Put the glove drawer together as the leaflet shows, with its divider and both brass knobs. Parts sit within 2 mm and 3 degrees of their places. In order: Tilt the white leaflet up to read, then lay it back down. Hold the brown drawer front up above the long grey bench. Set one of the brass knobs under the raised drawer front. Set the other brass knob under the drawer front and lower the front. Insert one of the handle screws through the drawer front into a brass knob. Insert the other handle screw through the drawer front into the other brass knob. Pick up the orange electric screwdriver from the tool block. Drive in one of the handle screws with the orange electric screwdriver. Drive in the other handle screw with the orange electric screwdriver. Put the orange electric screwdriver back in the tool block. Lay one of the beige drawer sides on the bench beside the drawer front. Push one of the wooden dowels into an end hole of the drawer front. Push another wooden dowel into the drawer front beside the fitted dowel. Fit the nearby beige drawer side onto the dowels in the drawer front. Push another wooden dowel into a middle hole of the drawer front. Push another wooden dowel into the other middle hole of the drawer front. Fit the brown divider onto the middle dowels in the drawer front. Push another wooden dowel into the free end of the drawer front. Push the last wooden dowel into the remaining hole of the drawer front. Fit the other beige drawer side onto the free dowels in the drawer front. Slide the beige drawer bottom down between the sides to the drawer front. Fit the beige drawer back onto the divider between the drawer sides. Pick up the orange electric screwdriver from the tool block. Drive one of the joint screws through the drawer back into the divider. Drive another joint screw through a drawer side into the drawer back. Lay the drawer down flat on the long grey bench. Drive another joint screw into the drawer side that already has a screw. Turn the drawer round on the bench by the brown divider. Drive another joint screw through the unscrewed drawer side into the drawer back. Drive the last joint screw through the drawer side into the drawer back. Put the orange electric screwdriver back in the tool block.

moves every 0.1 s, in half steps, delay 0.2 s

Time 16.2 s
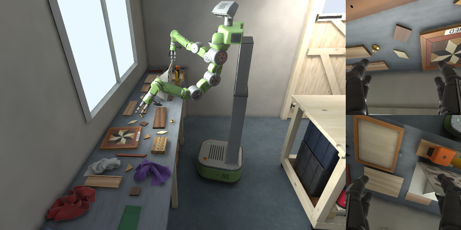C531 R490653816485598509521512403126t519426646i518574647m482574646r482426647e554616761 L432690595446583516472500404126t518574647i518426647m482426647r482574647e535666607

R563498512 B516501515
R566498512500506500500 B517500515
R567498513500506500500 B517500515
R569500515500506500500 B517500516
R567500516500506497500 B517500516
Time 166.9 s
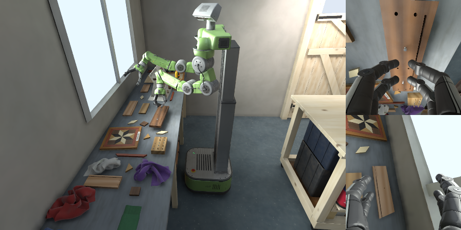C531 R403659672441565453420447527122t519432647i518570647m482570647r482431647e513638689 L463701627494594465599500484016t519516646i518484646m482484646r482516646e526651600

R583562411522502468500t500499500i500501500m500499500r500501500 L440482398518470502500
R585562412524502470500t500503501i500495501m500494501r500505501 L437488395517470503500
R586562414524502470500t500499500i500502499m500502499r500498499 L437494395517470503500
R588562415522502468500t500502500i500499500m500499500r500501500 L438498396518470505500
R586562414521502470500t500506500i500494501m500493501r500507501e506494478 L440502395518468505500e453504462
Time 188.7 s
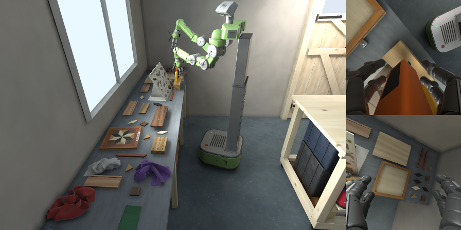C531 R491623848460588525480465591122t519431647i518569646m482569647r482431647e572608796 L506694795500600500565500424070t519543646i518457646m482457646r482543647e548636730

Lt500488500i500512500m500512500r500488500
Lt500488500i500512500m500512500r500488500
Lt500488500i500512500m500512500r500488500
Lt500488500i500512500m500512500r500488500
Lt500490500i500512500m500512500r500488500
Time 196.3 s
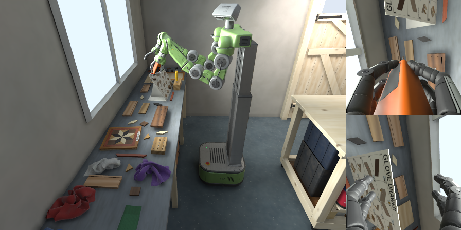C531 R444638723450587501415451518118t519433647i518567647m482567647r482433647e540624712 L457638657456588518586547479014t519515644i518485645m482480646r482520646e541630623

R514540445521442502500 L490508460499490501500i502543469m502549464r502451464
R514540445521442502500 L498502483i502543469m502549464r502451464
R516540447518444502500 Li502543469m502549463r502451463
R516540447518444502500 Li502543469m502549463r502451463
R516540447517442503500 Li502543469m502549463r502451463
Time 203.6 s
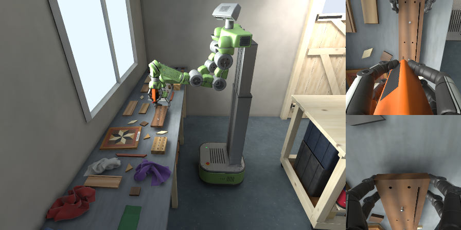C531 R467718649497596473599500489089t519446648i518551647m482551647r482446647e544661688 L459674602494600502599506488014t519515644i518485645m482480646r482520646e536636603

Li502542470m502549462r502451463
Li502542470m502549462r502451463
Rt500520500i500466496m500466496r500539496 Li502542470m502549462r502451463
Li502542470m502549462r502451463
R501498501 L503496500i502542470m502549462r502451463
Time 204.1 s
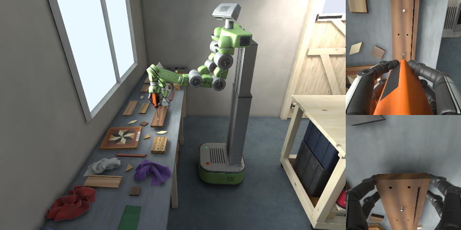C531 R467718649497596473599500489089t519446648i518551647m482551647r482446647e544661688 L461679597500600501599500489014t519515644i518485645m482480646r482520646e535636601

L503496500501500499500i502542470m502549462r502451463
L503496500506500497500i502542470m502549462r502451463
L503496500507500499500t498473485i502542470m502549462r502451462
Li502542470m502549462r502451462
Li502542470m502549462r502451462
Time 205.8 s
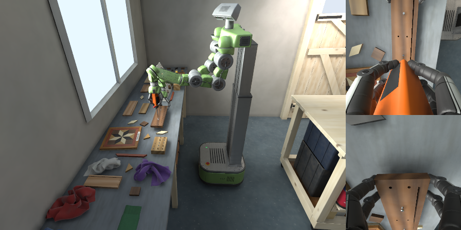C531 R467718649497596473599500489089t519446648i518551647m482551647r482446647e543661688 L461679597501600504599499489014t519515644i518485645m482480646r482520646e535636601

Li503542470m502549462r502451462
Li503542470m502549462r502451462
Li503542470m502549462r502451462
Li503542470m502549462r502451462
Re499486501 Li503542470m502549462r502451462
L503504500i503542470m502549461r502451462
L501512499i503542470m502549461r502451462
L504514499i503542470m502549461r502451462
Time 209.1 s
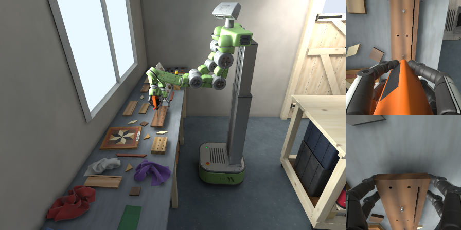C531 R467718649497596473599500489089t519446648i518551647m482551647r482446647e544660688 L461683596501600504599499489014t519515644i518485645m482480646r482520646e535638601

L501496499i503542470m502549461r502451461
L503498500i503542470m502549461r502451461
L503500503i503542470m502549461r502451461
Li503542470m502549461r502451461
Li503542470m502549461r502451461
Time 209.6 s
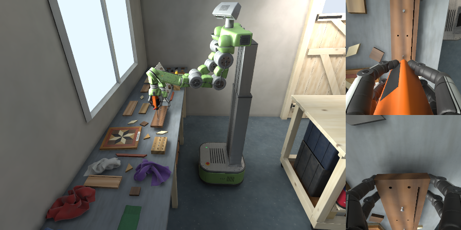C531 R467717649497596473599500489089t519446648i518551647m482551647r482446647e544660688 L460683596501600504599499489014t519515644i518485645m482480646r482520646e535638600

Li503542470m502549461r502451461
Li503542470m502549461r502451461
Li503542470m502549461r502451461
L503502500i503542470m502549461r502451461
L503506500i503542470m502549461r502451461
L503510500i503542470m502549461r502451461
L503512503i503542470m502549461r502451461
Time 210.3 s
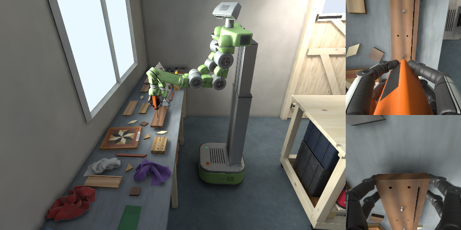C531 R467717649497596473599500488089t519446648i518551647m482551647r482446647e543660688 L460683596501600504599499489014t519515644i518485645m482480646r482520646e535638600

L503514503i503542470m502549461r503451461
Li503542471m502549461r503451462
L503514500i503542471m502549461r503451462
Li503542471m502549461r503451462
Li503542471m503549462r503451462
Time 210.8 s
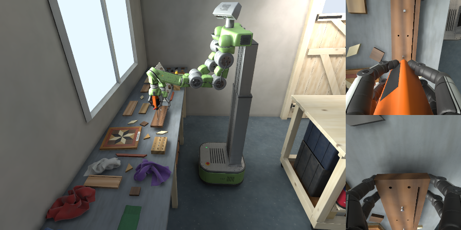C531 R467717649497596473599500488089t519446648i518551647m482551647r482446647e543660688 L460683597501600504599500489014t519515644i518485645m482480645r482520646e535638601

Li503542471m503549461r503451462
Li503542471m503549461r503451462
L503514500i503542471m503549461r503451462
Li503542471m503549461r503451462
Li503542471m503549461r503451462
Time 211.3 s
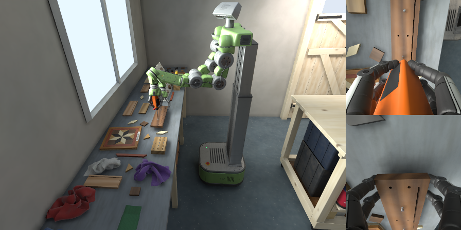C531 R467717649497596473599500488089t519446648i518551647m482551647r482446647e543660688 L460683596501600504599500489014t519515644i518485645m482480646r482520646e535638600

L504514502i503542471m503549461r503451462
Li503542471m503549461r503451462
Li503542471m503549461r503451462
Li503542471m503549461r503451462
Lt498473486i503542471m503549461r503451462
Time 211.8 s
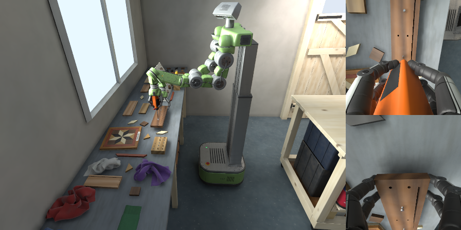C531 R467717649497596473599500488089t519446648i518551647m482551647r482446647e543660688 L460683597501600504599500489014t519515644i518485645m482480645r482520646e535638601

Li503542471m503549461r503451462
Li503542471m503549461r503451462
Lt498473485i503542471m503549461r503451462
L504514499i503542471m503549461r503451462
Li503542471m503549461r503451462
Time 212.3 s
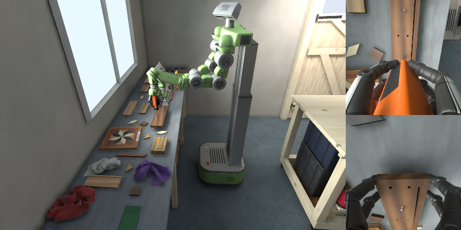C531 R467717649497596473599500488089t519446648i518551647m482551647r482446647e543660688 L460683597501600504599500489014t519515645i518485645m482480646r482520646e535638601

L504516499i503542471m503549461r503450461
Li503542471m503549461r503451461
Li503542471m503549461r503451462
Li503542471m503549461r503451462
L504516502i503542471m503549461r503451461
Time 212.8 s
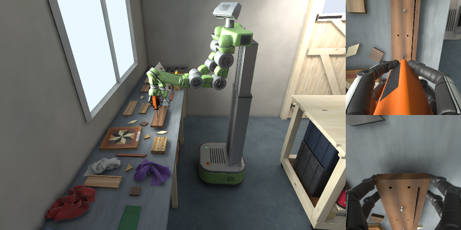C531 R467717649497596473599500488089t519446648i518551647m482551647r482446647e543660688 L460684596501600504599500489014t519515645i518485645m482480645r482520646e535638600

Li503542471m503549461r503451461
Li503542471m503549461r503451462
L504516499i503542471m503549461r503451462
Li503542471m503549461r503451462
Li503542471m503549461r503450461
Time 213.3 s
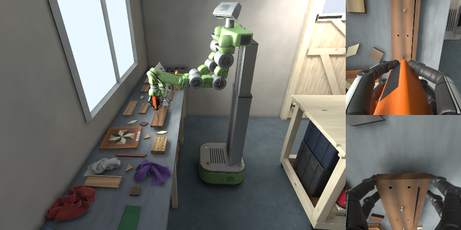C531 R467717649497596473599500488089t519446648i518551647m482551647r482446647e543660688 L460684597501600504599500489014t519515645i518485645m482480645r482520646e535639601

Li503542471m503549461r503451461
Li503542471m503549461r503451462
Li503542471m503549461r503451462
Li503542471m503549461r503451461
L504514502i503542471m503549461r503451461
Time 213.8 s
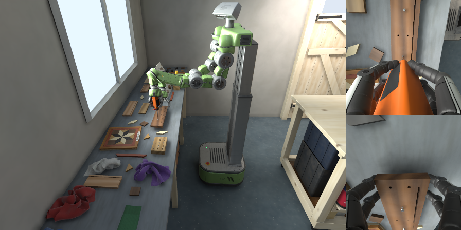C531 R467717649497596473599500488089t519446648i518551647m482551647r482446647e543660688 L460684596501600504599500489014t519515645i518485645m482480645r482520646e535639600

Li503542471m503549461r503451461
Li503542471m503549461r503451462
L503514500i503542471m503549461r503451462
Li503542471m503549461r503451462
Li503542471m503549461r503451462
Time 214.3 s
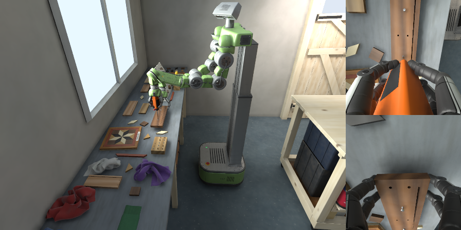C531 R467717649497596473599500488089t519446648i518551647m482551647r482446647e543660688 L461684596501600504599500489014t519515645i518485645m482480645r482520646e535639600

Li503542471m503549461r503450461
L506514500i503542471m503549461r503450461
Li503542471m503549461r503451461
Li503542471m503549461r503451461
Rr500540495 Li503542471m503549461r503451461
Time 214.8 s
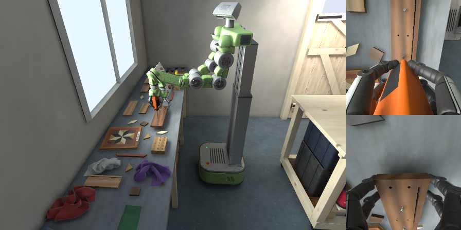C531 R467717649497596473599500488089t519446648i518551647m482551647r482446647e543659688 L460684596501600504599500490014t519515645i518485645m482480645r482520646e535639600

Li503542471m503549460r503451461
L503516500i503542471m503549461r503451461
Li503542471m503549461r503451461
Li503542471m503549461r503450461
Li503542471m503549461r503451461
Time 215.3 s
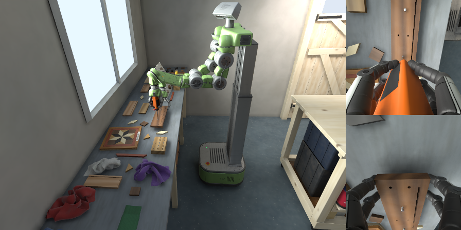C531 R467717649497596473599500488089t519446648i518551647m482551647r482446647e543659688 L460684596500600504599500490014t519515645i518485645m482480645r482520645e535639600

Li503542471m503549461r503451461
Li503542471m503549461r503451461
Li503542471m503549461r503451461
Li503542471m503549461r503451461
Li503542471m503549461r503451461
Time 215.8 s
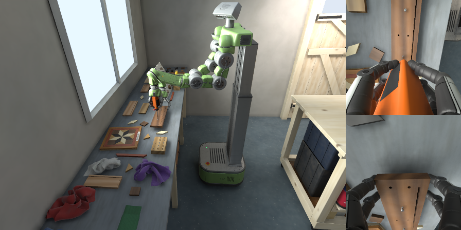C531 R467717649497596473599500488089t519446648i518551647m482551647r482446647e543659688 L460684596500600504600500490014t519515645i518485645m482480645r482520645e535639600

Li503542471m503549461r503451461
Li503542471m503549461r503451461
Li503542471m503549461r503451461
L506518500i503542471m503549461r503451461
Li503542471m503549461r503451461
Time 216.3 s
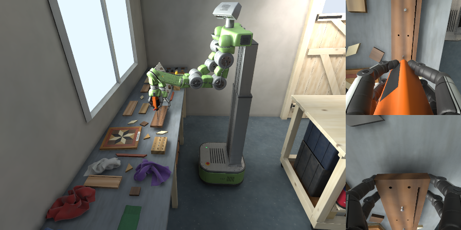C531 R467717649497596473599500488089t519446648i518551647m482551647r482446647e543659688 L460684596500600504600500490014t519515645i518485645m482480645r482520645e535639600

Li503542471m503549461r503451461
Lt499469480i500543468m500548466r500452466
hold
hold
hold
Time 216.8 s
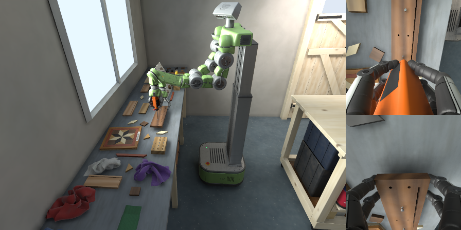C531 R467717649497596473599500488089t519446648i518551647m482551647r482446647e543659688 L460684596500600504600501490014t519515644i518485645m482480645r482520646e535639600

L506502500
L506486500
L504470502499506499500
L506458503499512499500
Rt500519500r500540496 L505460511500526500500
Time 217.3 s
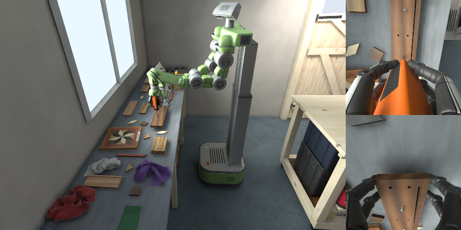C531 R467718649497596473599500488089t519446648i518551647m482551647r482446647e543659688 L460684596501600504599500490014t520514644i518484645m482480646r482520646e535638600

L505470517500542500500
L503478524500552500500
L503482527500558500500e494486511
L505484528500560500500e498486513
L506486527499560501500e495492513
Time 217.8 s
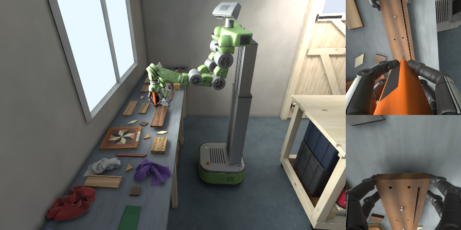C531 R467717649497596473599500488089t519446648i518551647m482551647r482446647e544660688 L461676599502600503593499463014t520514644i518485645m482480646r482520646e534634602

Re497502500 L506490527499560501500e497494511
L505490528500560500500e494496514
L506492527500560500500e493498513
L506496527500560500500e497498514
L503498527500560500500e497498514
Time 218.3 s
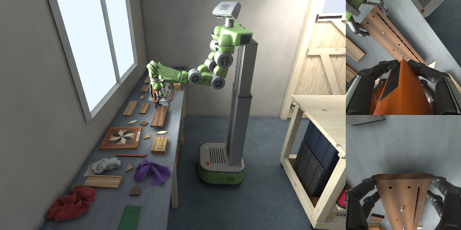C531 R467717649497596473599500488089t519446648i518551647m482551647r482446647e544659688 L462674606503600502560500420014t520514644i518485645m482480646r482520646e535632605

L505498528500560500500e497498514
L506496527500560500500e497500514
L506496527500560500500e498498513
L506496527500560500500e500498514
L506496527499560501500e500502514
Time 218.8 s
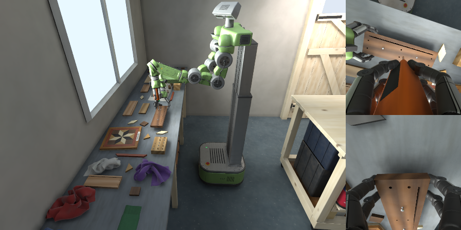C531 R467717649497596473599500488089t519446648i518551647m482551647r482446647e544659688 L462674613504600500510499400014t520514644i518485645m482480646r482520646e535632608

L506496527499560501500e500500514
L506496527500562500500e498500513
L505494526500560500500e498496513
L506496527500560500500e498500513
L506496527500560500500e498500513
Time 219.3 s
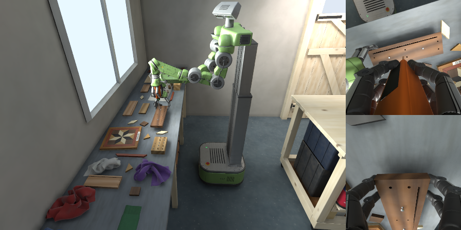C531 R467717649497596473599500488089t519446648i518551647m482551647r482446647e544659688 L463674619503600497456499410014t520514644i518485645m482480646r482520646e535632611

L506498527500560500500e498502513
L506500527500560500500e500500511
L506502527500560500500e502504511
L506506527500560500500e501504513
L505508526500560500500e501504510
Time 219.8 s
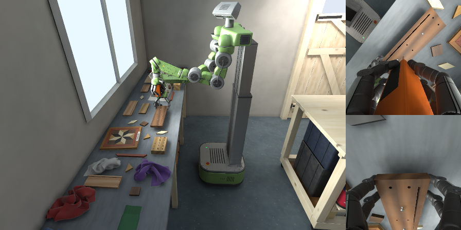C531 R467717649497596473599500488089t519446648i518551647m482551647r482446647e544659688 L464674626501600496416499446014t520514644i518485645m482480646r482520646e536632614

L505508526500558500500e503508509
L506508524500554500500
L505508520500544500500
L505506514500532500500
L504502507500518500500
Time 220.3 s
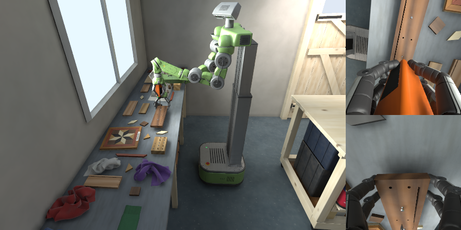C531 R467717649497596473599500488089t519446648i518551647m482551647r482446647e544660688 L464677632500600496400499495014t520514644i518485645m482480646r482520646e537634617

hold
hold
hold
hold
hold
L503496500
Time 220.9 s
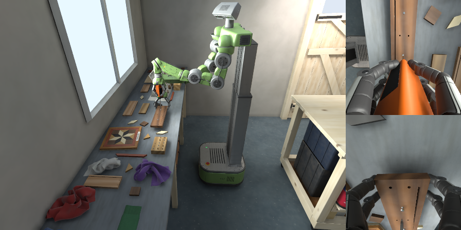C531 R467717649497596473599500488089t519446648i518551647m482551647r482446647e544660688 L464678634499600496401500511014t520514644i518485645m482480646r482520646e537636618

hold
hold
Re497488500 L504506499
L506516497
L506516497
Rt500519499i500466495m500465496r500541495 L504508499
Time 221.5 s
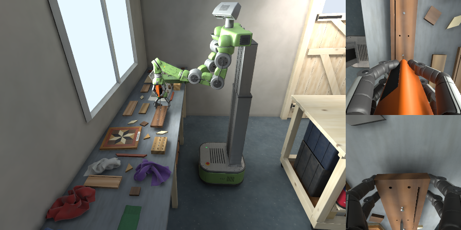C531 R467717649497596473599500488089t519446648i518551647m482551647r482446647e544659688 L464679634499600496401500511014t520514644i518485645m482480646r482520646e537636618

L503502503
L503502503
Rt500518500i500467496m500467497r500539496 L503502500
Rt500517500i500469496m500468497r500538496 L503502500
Rt500516500i500470497m500470497r500537497 L503504500
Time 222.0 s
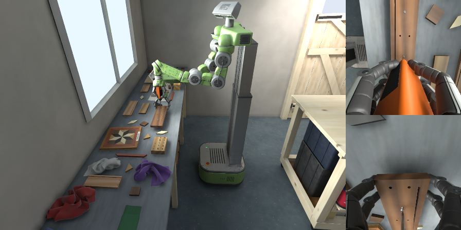C531 R467718649497596473599500488089t519446647i518551647m482551647r482446647e544659688 L465682634499600496401500511014t520514644i518485645m482480646r482520646e538638617

Ri500471497m500470498r500536497
Rt500515500m500471498 L503502500
Rr500535497
hold
hold
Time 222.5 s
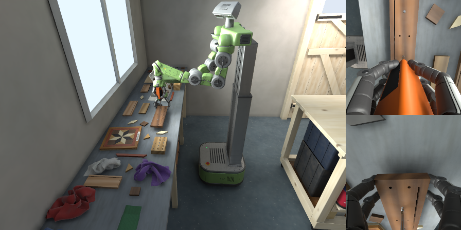C531 R467718649497596473599500488089t519445647i518551647m482551647r482446647e544659688 L465683634499600496401499511014t520514644i518485645m482480646r482520646e538639617

L504504502
L504508502
L506512500
L506514500
L503516500
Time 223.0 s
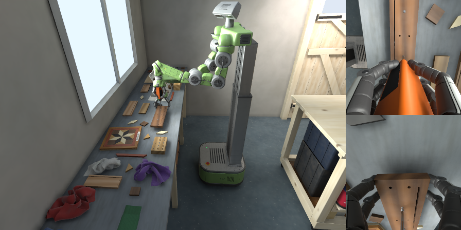C531 R467718649497596473599500488089t519445647i518551647m482551647r482446647e543659688 L465683634499600496401499510014t520514644i518484645m482480646r482520646e538639617

R501500501500500500500
hold
hold
R500498500
hold
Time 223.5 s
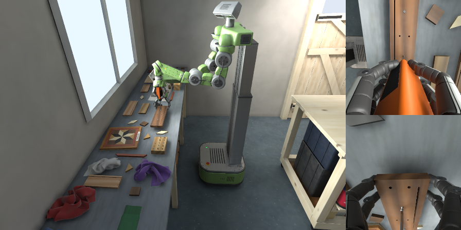C531 R467718649497596473599500488089t519445647i518551647m482551647r482446647e543659688 L465683634499600496401499510014t520514644i518484645m482480646r482520646e538639617

hold
hold
L504516502
hold
hold
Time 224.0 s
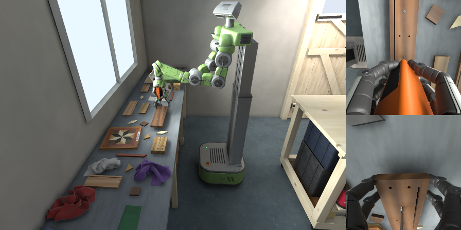C531 R467718649497596473599500488089t519445647i518551647m482551647r482446647e543659688 L465683634499600496401499510014t520514644i518484645m482480646r482520646e538639617

hold
hold
hold
L506516500
hold
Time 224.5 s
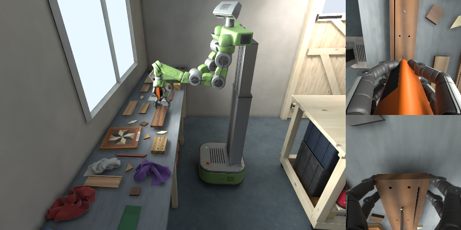C531 R467718649497596473599500488089t519445647i518551647m482551647r482446647e543658688 L465683634499600495401499510014t520514644i518484645m482480646r482520646e538640617

hold
L504516502
hold
hold
hold
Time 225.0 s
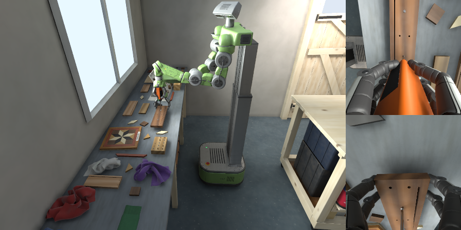C531 R467717649497596473599500488089t519445647i518551647m482551647r482446647e543658688 L465684634498600496401499510014t520514644i518484645m482480646r482520646e538640617

hold
hold
hold
L506516500
hold
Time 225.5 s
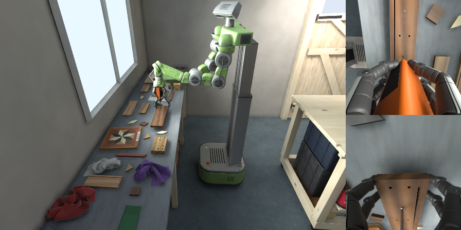C531 R467718649497596473599500488089t519445647i518551647m482551647r482446647e543658688 L465684634498600495401499510014t520514644i518485645m482480646r482520646e538640617

hold
hold
hold
hold
hold
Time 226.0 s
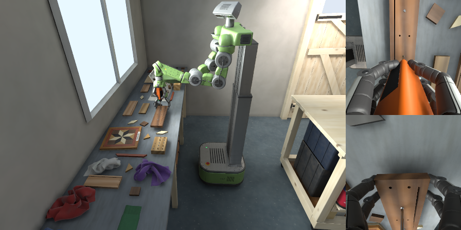C531 R467717649497596473599500488089t519445647i518551647m482551647r482446647e543658688 L465684634498600496401499510014t520514644i518485645m482480646r482520646e538640617

hold
L503514500
hold
hold
hold
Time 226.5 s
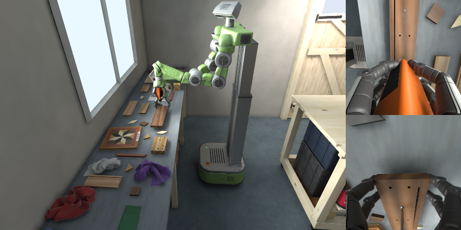C531 R467717649497596473599500488089t519445647i518551647m482551647r482446647e543658688 L465684634498600496401499510014t520514644i518484645m482480646r482520646e538640617

hold
Rt500516500r500536497
L506514500
hold
hold
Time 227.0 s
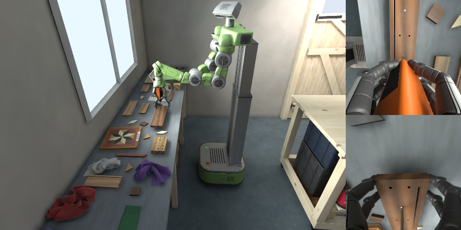C531 R467718649497596473599500488089t519445647i518551647m482551647r482446647e543659688 L465684634498600496401499510014t520514644i518484645m482480646r482520646e538640617

hold
hold
Ri500470497m500470497r500537497
hold
hold
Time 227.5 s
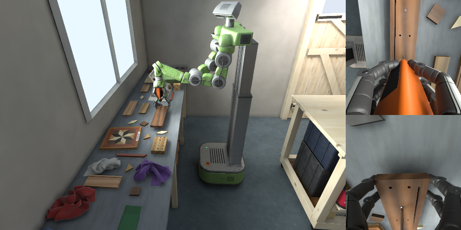C531 R467718649496596473599500488089t519445647i518551647m482551647r482446647e544659688 L465684634498600496400499509014t520514644i518484645m482480646r482520646e538640617

hold
L503516500
hold
hold
L504516499
hold
